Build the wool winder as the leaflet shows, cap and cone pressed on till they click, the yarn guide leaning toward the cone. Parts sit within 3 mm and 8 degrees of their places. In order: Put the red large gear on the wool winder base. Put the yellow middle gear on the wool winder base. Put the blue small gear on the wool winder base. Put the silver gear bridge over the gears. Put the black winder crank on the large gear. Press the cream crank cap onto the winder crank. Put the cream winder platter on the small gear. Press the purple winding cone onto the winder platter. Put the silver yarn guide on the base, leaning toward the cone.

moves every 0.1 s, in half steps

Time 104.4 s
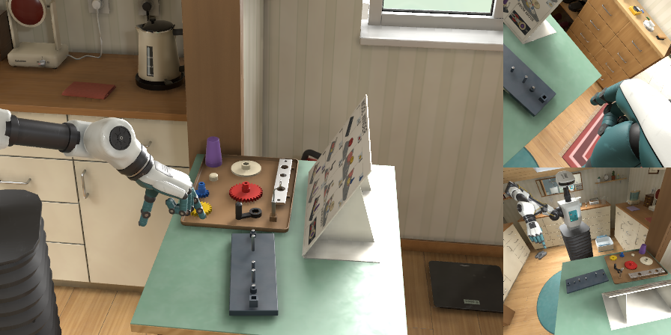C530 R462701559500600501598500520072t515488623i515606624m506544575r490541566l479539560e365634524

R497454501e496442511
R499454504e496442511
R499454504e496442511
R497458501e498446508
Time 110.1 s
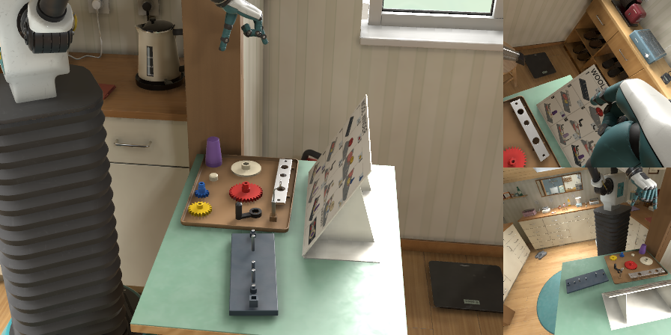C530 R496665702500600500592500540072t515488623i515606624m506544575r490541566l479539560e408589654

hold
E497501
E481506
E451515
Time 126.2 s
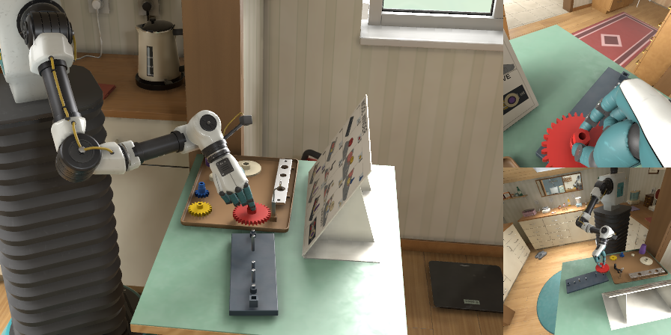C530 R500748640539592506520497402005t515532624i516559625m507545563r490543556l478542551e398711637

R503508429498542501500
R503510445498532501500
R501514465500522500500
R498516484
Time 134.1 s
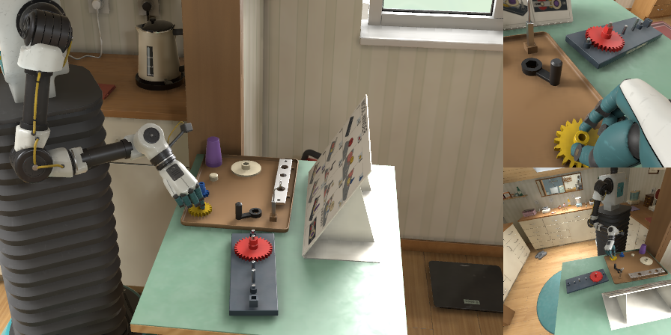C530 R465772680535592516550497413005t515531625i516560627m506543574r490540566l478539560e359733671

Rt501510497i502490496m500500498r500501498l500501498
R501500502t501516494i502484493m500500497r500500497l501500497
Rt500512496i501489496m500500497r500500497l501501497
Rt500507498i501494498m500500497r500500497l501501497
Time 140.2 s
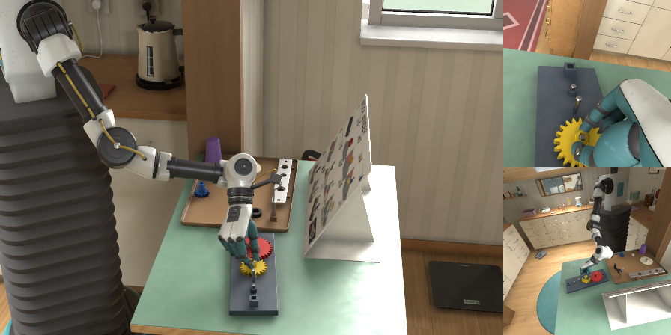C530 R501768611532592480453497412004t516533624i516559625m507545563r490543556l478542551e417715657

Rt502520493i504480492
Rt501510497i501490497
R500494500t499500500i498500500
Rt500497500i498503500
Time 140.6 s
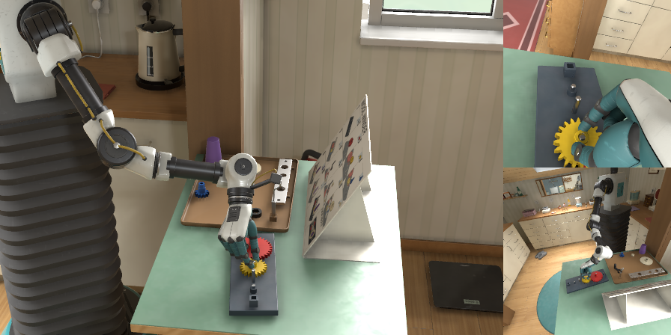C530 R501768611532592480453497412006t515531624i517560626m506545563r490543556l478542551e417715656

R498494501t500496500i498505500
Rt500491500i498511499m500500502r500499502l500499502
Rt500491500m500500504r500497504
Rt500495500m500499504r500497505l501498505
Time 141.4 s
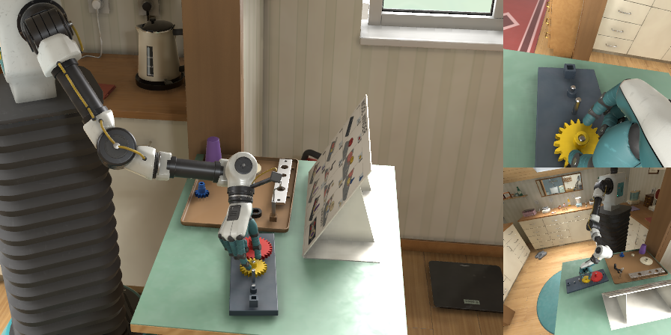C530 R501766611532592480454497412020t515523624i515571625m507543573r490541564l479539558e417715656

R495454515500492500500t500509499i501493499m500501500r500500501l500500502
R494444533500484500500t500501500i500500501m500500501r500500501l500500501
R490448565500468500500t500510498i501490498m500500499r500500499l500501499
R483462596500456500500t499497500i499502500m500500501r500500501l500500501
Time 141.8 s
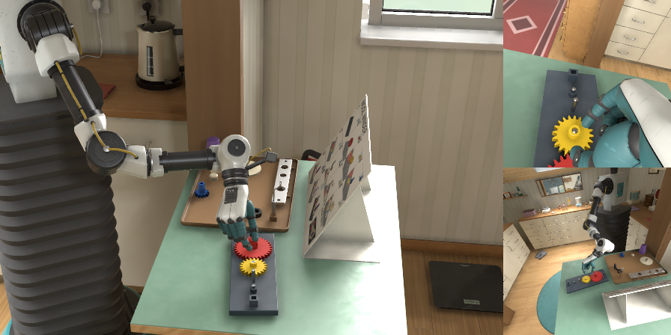C530 R500757620535592485467497406010t515529623i516565624m507543573r490540565l478539559e412715650

R477476611500448500500
R475484617500446500500t500494501i499505501
R470492616500444500500
R467496615500444500500
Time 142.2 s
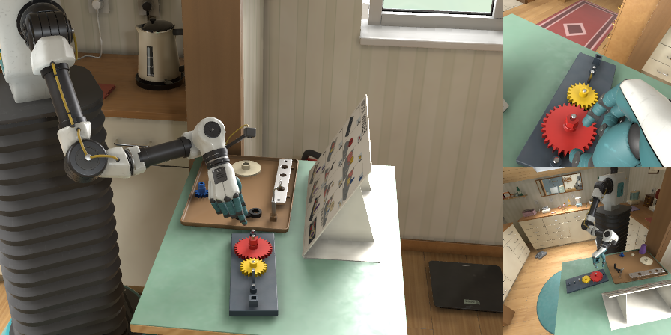C530 R495755642538592498504496400018t515524624i515570625m507544574r490540566l478539560e399720648

R462498611500446500500
R460498612500446500500
R457500611500448500500
R454498608502448499500
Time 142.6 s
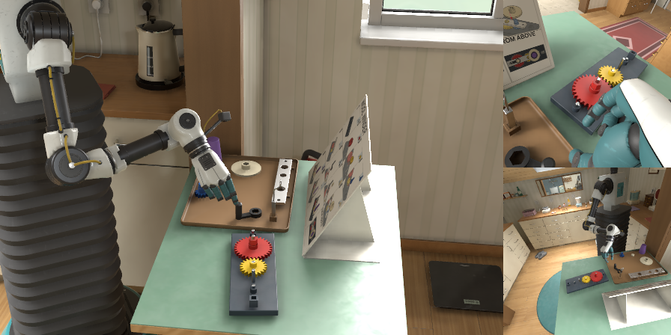C530 R486755664537592511538496408018t515524624i515570625m507544574r490540566l478539560e387726653

R449498608502446499500
R447498606500444500500
R445500603500446500500
R444504599500448500500
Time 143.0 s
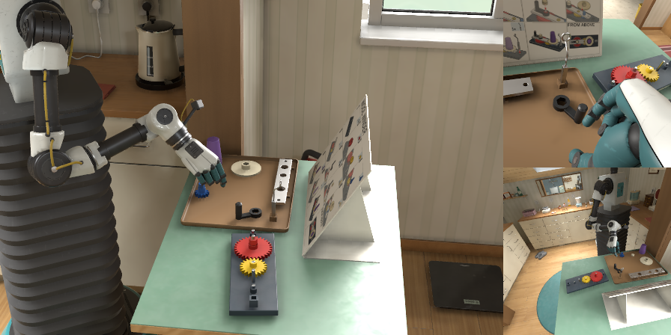C530 R475755685530592524569496428018t515524624i515570625m507544574r490540566l478539560e373731662

R447506591502450499500
R452510578502456499500
R463518557501468502500
R474526537501478502500
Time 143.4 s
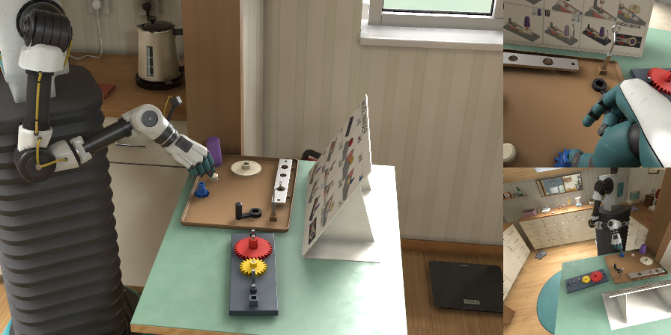C530 R466758699523592531586496449018t515524624i515570625m507544574r490540566l478539560e360734673

R488524518
R495520509
hold
hold
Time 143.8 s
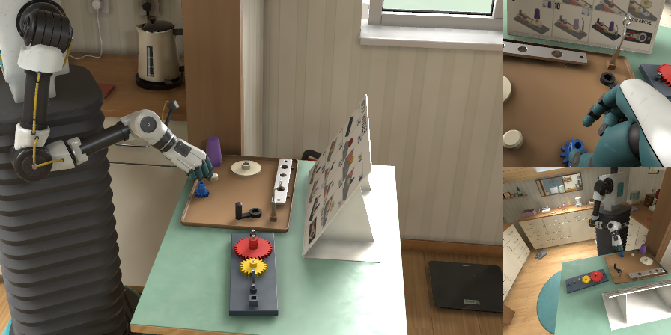C530 R465761700521592532587497451018t515524624i515570625m507544574r490540566l478539560e357733675

R501498502
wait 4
R503500503
hold
hold
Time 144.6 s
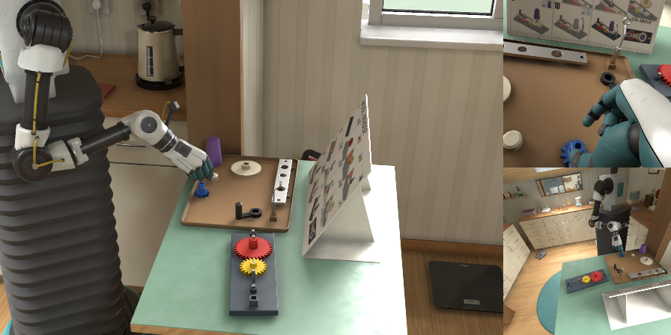C530 R466762700521592532587497451018t515524624i515570625m507544574r490540566l478539560e358734675

hold
R499506503
R499514503
R499526503
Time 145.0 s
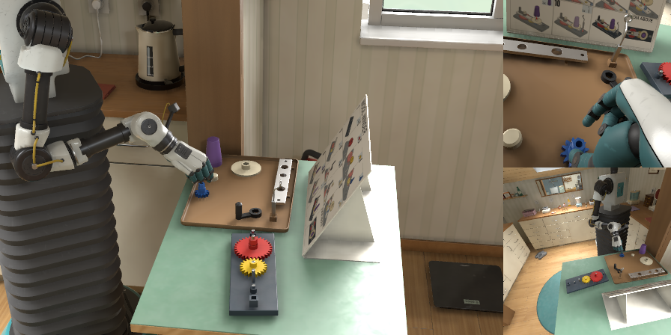C530 R465764701521592532587497451018t515524624i515570625m507544574r490540566l478539560e357733675

R501530502499498498500t500505500i500496500
R501526502
R501516502t500505500i500495500
Rt500504500i500495500
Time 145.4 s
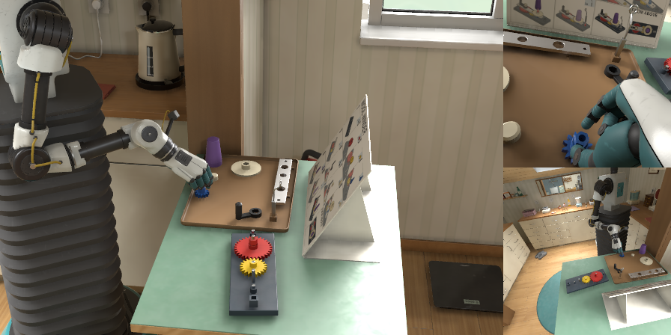C530 R465769700522592532588496452011t515529624i515565625m507544574r490540566l478539560e356733675

Rt500504500i501495500
Rt500504500i501495500
Rt500504500i501495500
Rt500504500i500495500
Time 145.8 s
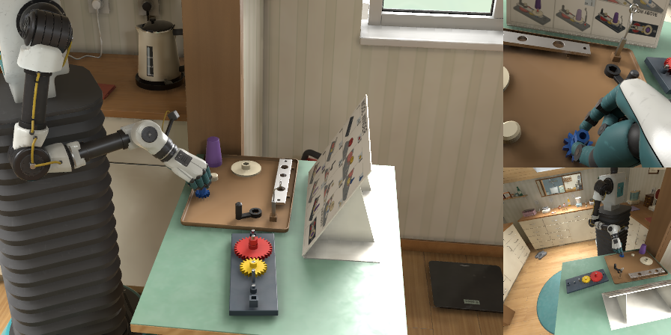C530 R465769700522592532588496452005t515532625i516560626m507544574r490540566l478539560e356733675

Rt500503499i500496499r500500499l501500499
Rt501509497i501491497m500500497r500500497l501501498
Rt501515494i502486494l501500497
Rt501516495m500500497r500500497l501500497
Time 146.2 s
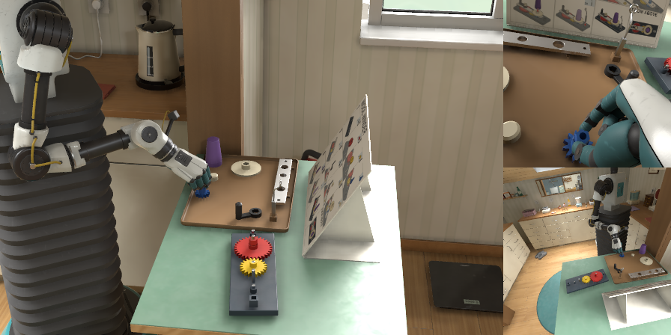C530 R465769700522592532588496452003t515533624i516559625m507544572r490540564l479539558e356733675

R501494502t501516495i502485495m500500497r500500497l501500497
R501484502i503485495m500500497r500500497
R502464499498502501500m500500497r500500497l500500498
R504440494498504501500m500500497r500500497l500500498
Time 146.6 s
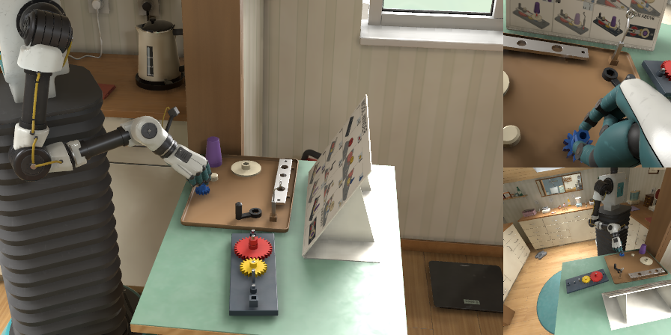C530 R466764700522592531587496451003t515534624i517559626m507544568r490540560l479539554e357733675

R516426476500512500500
R530424451500524500500t503515495m500500497r500501497l500501498
R543434426500536500500
R551452410500542500500m500500497
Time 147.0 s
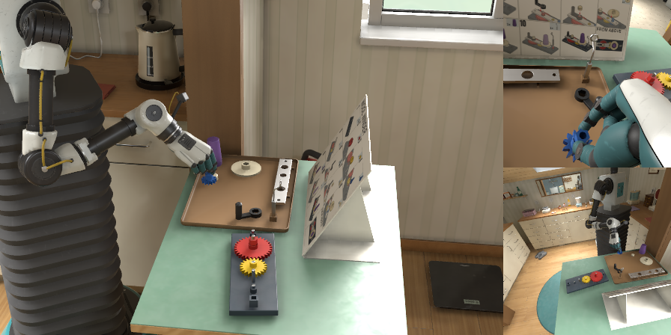C530 R472751689527592527577496437003t515534624i517559626m507544565r490541557l479540552e366731663

R555472402501544502500r500501499l500501499
R555484397498546501500
R555490397498546501500m500501499r499501499l500501499
R553494398498544501500
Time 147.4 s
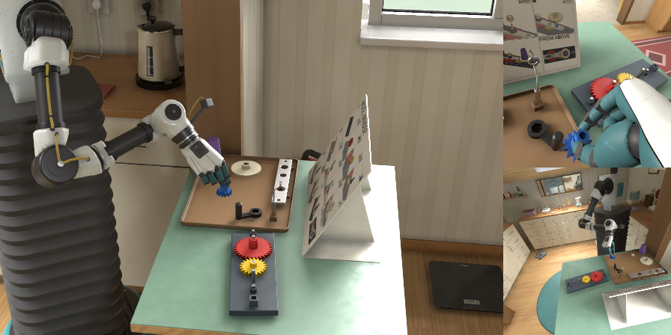C530 R483748668534592518555497416003t515534624i517559626m507545563r490542556l478541551e381721644

R550496395500542500500
R546496392499540498500
R543498389497538499500
R539496391498536501500
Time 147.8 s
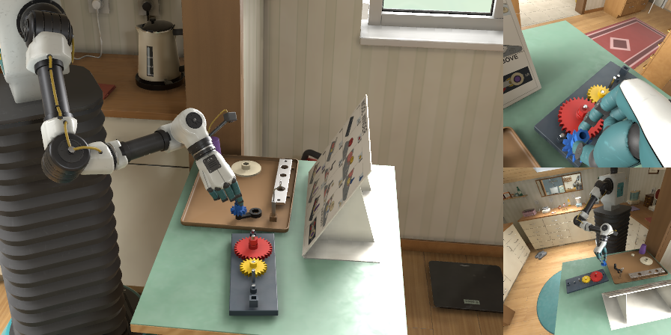C530 R491748648538592510533496406003t515534624i517559626m507545563r490542556l478541551e392709633

R534496389498532501500
R530496388500528500500
R524498386499526498500
R519498384499522498500t504515495r500501499
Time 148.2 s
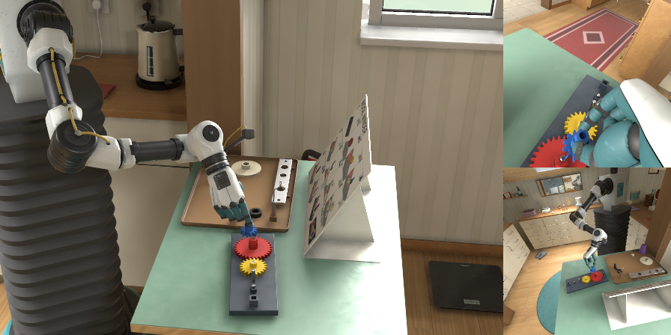C530 R499749622539592501511497401003t515534624i517559626m507545563r490542556l478541551e398697626

R514500388498518501500
R512500398498514501500
R508506414498512501500
R505510433497508499500
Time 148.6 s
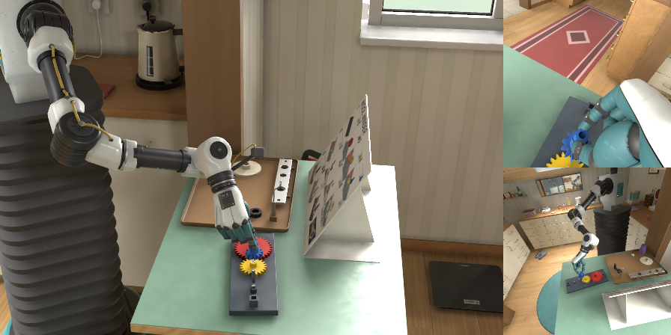C530 R501750603538592497502496400003t517534624i517559626m507545563r490543556l478542551e401691624

R500514457
R499514481499502498500
R498510496500502500500
hold
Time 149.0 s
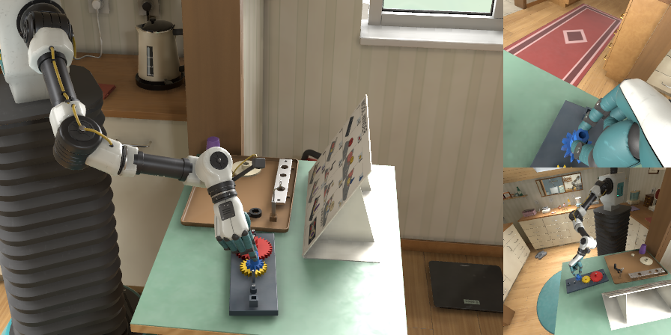C530 R501753598538592497501496400003t517534624i517559626m507545563r490543556l478542551e402694625

R499498503
hold
hold
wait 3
R497494503
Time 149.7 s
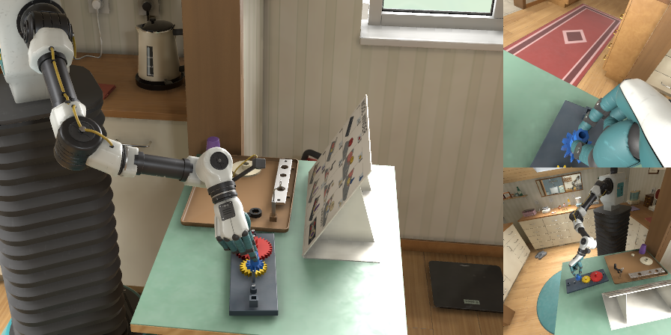C530 R501753598538592496500496400003t517534624i517559626m507545563r490543556l478542551e402695626

hold
hold
R498496501
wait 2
R499496503498506501500
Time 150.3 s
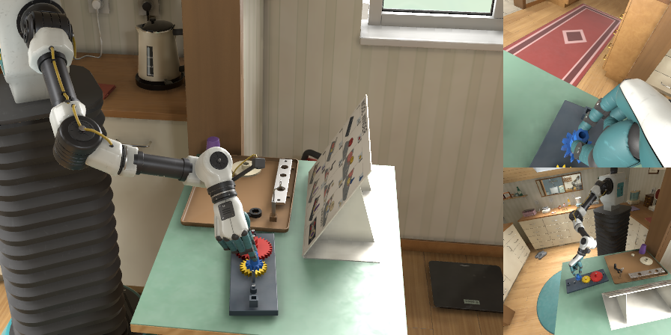C530 R501753598538592496500496400003t517534624i517559626m507545563r490543556l478542551e402694626

R500498504494512502500
R499502507494514502500
R499504507494512502500
R497506503
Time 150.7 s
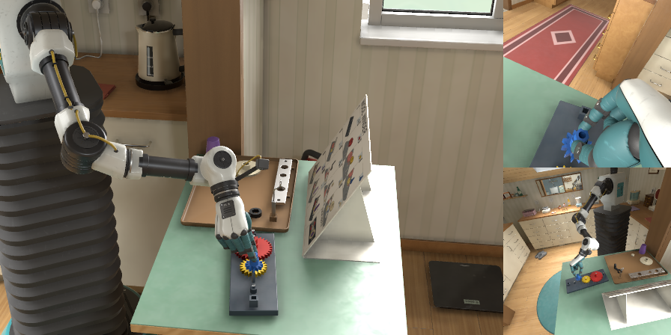C530 R501754599537593491493493401003t517534624i517559626m507545563r490543556l478542551e404701631

R499508503
R498508501t501515496i501484494
R499508503
R498508501
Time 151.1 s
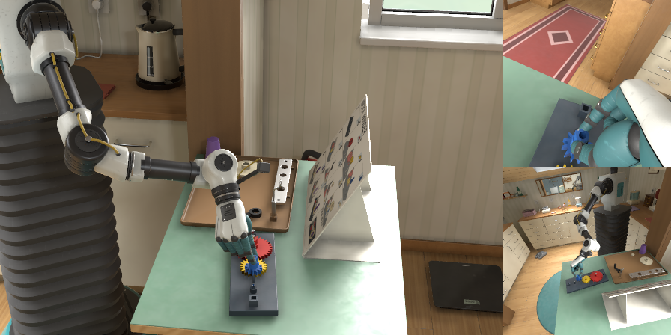C530 R501756599536593490492492401003t517534624i516559625m507545563r490543556l478542551e404703633

R499510503
R499510503
R499508503
R498508501
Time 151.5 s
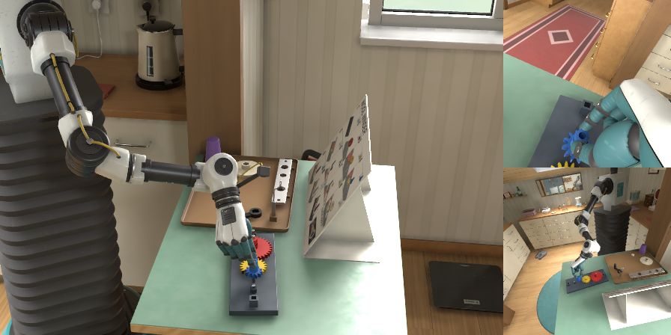C530 R501759599536593490492492401003t517534625i516559625m507545563r490543556l478542551e405705635

R498508501
R499510503
R499508503
R499508503t500515495
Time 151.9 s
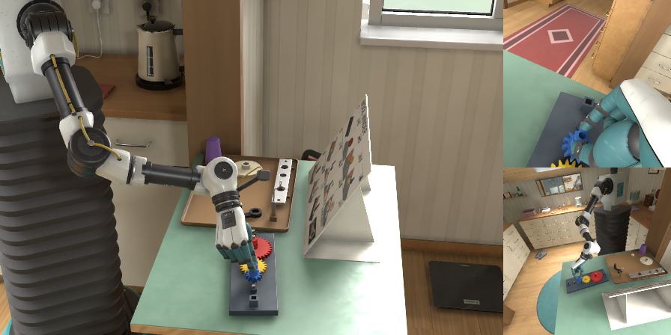C530 R501761599536593490492492401003t517534625i516559625m507545563r490543556l478542551e405707636

R499508503
R499510503
R498510501
R498508501
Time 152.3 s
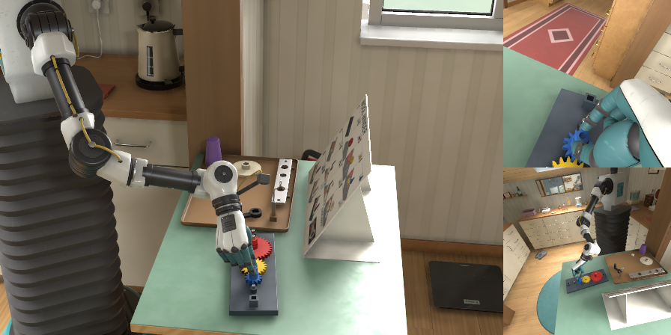C530 R501764599536593490492492401003t516534625i516559625m507545563r490543556l478542551e405709638

hold
hold
R499494503t501514496i503486495
Rt500506498i501493498
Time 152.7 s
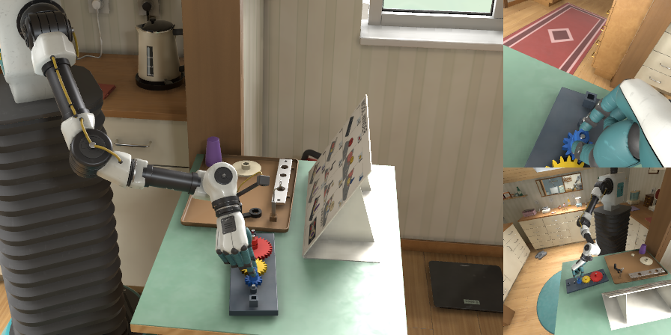C530 R501765599536593490492492401003t516534625i516559625m507545563r490543556l478542551e405709638

R499494503t500499500i500501500
Rt500497500i499503500
Rt500496500i499504500
Rt500491500i499510500m500500502r500498502l500499501
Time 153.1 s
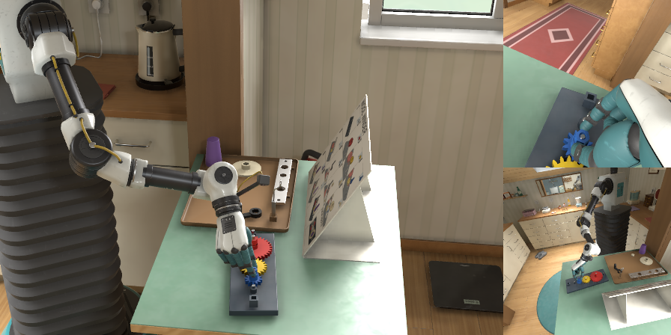C530 R501764599536593490492492401008t515531625i515562626m507545563r490543556l478542551e405709638

Ri500508500m500500504r500498506l501498505
Rt500495500m500499504r500499505l500499504
R499492503t500499500m499499507r500500503l500499503
R499484503m499499507r500500505l500500502
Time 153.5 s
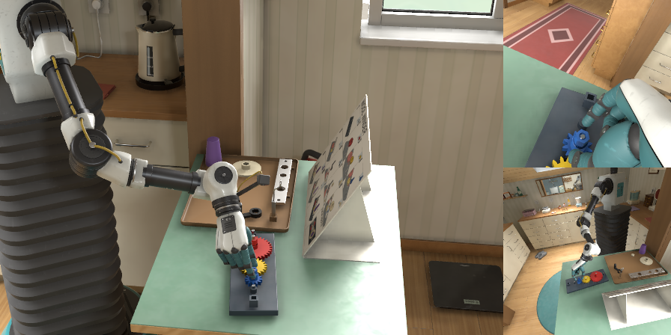C530 R501764599536593490492492401019t515523625i515570626m507544568r490541561l478540555e405709638

R499470503
R499450503l501500502
R500428511501496502500m500500502r500500502
R504412531500488504500l500500502
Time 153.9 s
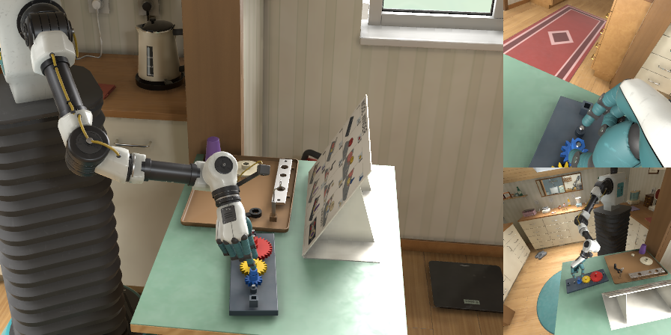C530 R501756599536593490492492401018t515524625i515570626m506543573r490541565l479540557e404703633

R510410554500480506500l500500502
R513424579501472508500
R517440599502464510500
R521462608502460510500
